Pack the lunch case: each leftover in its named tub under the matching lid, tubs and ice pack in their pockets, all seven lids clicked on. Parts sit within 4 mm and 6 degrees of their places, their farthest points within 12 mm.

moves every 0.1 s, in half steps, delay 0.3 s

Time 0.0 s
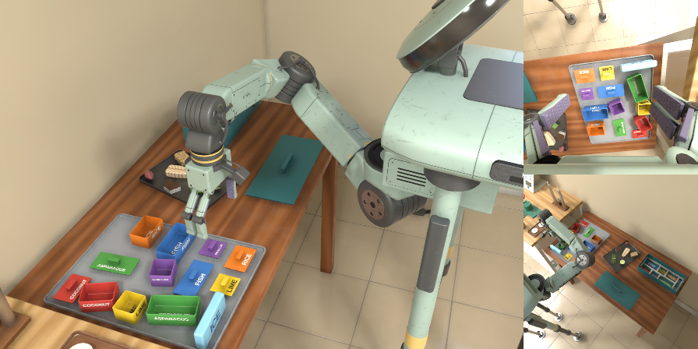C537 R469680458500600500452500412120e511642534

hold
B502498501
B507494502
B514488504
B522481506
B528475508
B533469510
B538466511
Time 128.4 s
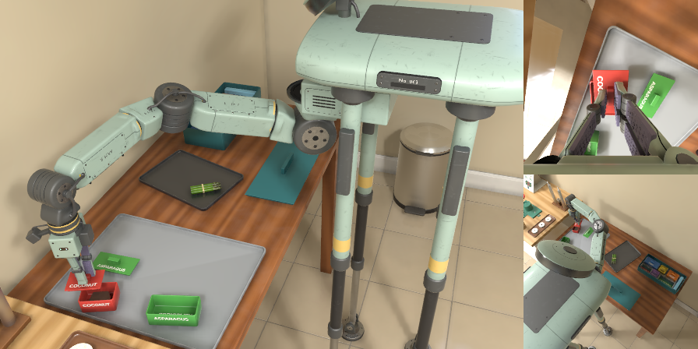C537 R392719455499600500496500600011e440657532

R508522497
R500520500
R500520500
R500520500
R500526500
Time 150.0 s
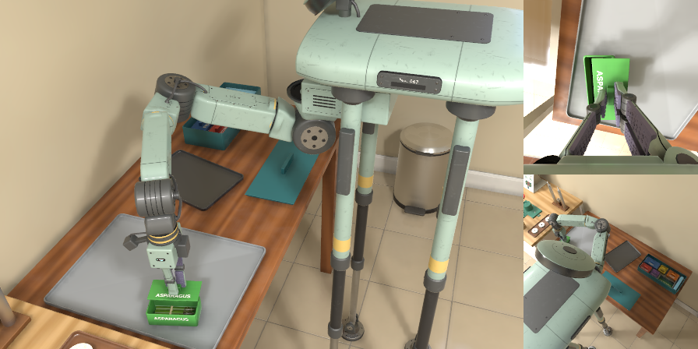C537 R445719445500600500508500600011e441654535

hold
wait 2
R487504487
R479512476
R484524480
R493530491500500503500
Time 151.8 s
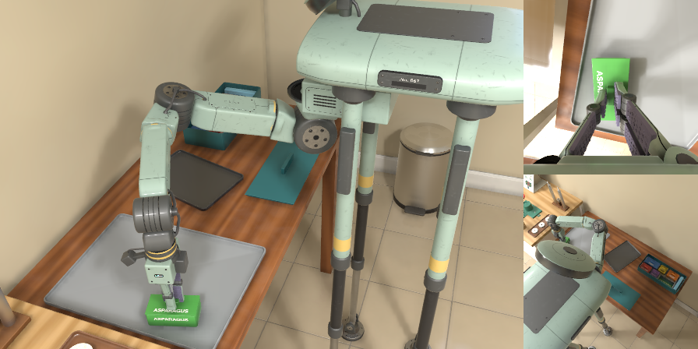C537 R442725441499600500508500600011e440657532

R505424568500484500500e505470565
R505444590502484499500e499492587
R504460606502484499500e498514601
R505472610502482499500e503518604
R505482613502482499500
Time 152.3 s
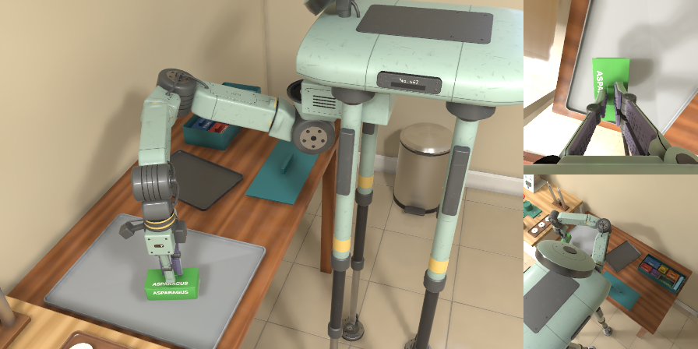C537 R442710454499600499498501600011e441652545

R507488613502482499500
R510494614502482499500
R510498614502482499500e541502610
R511498615502484499500
R511500615503484498500
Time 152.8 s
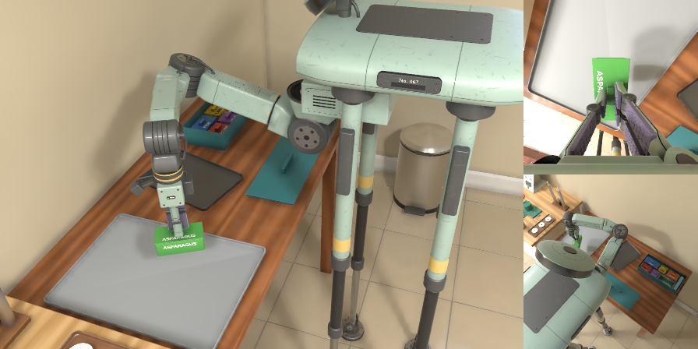C537 R444705483499600499482501598011e445655574

R512500613502482499500
R513500614502482499500
R515500613502482499500e581518597
R516500612502482499500e600496592
R517500613502484499500e612494588
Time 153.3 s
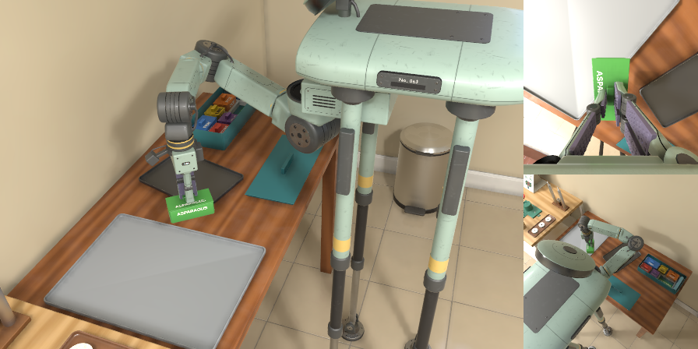C537 R447705513499600499467500594011e461659602

R516500612502484499500e618492576
R518500610502482499500e617504566
R519500612502482499500e627502558
R521500611500484497500e630494543
R521500611502484499500e627500533
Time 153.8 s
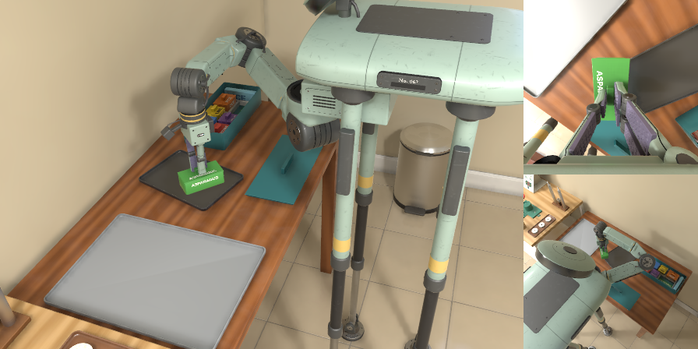C537 R452705543499600500452500588011e490660624

R521500611500482500500e624506522
R521500608500482500500e621500512
R523498611502482499500e620488500
R525498610502484499500e605496494
R525500610500484500500e599494486
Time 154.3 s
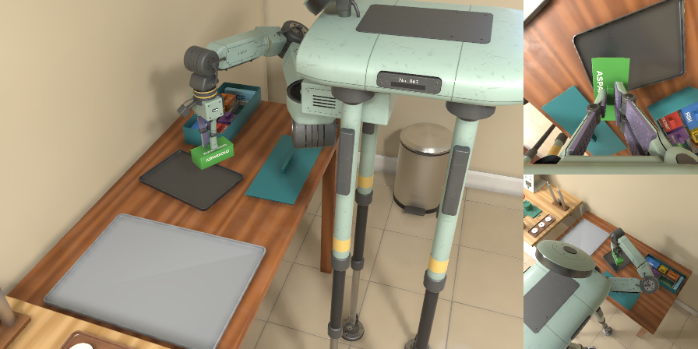C537 R457705572500600499439501579011e524661632

R525500607501482502500e587502485
R527498609503482500500e578490480
R528500610502482499500e565498482
R528500610502482499500e555506485
R530500606500482500500e549496482
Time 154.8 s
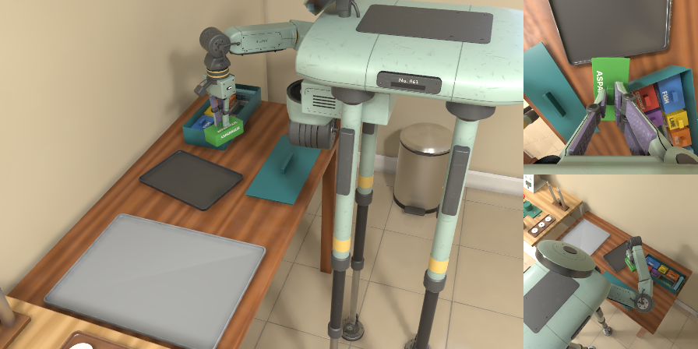C537 R464705601500600499428500569011e549660628

R531498608501484502500e542496482
R531498608503484500500e530506489
R533500607502482499500e523498490
R533500607500482500500e516484488
R534498608501482502500e514494492
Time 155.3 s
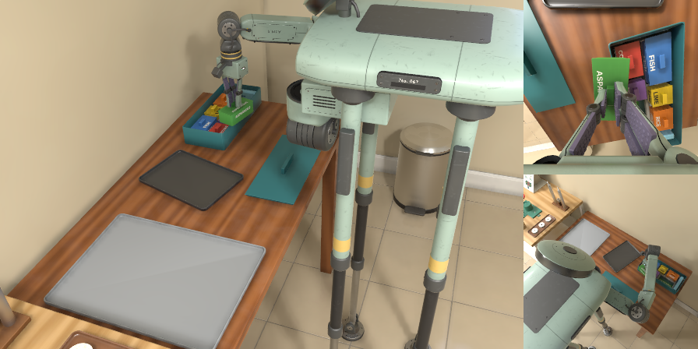C537 R472705630499600499418500557011e561661624

R534500608503482500500
R534500605502482499500
R532500597502484499500
R525506574503488500500
R515512549503490500500
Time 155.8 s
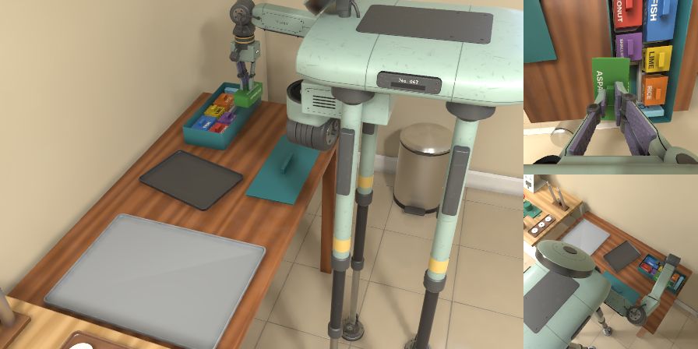C537 R482705658500600499410500543011e564661623

R503510523
R498504507
hold
hold
hold
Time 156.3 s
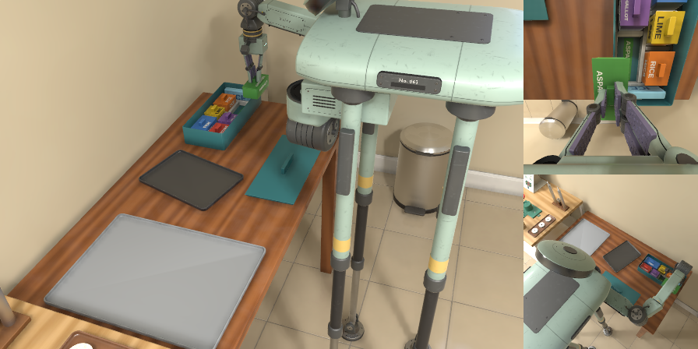C537 R486707670500600500407500537011e562663624

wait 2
R483494491
R462490484
R439496474
R429510471
R446536476
R474556490
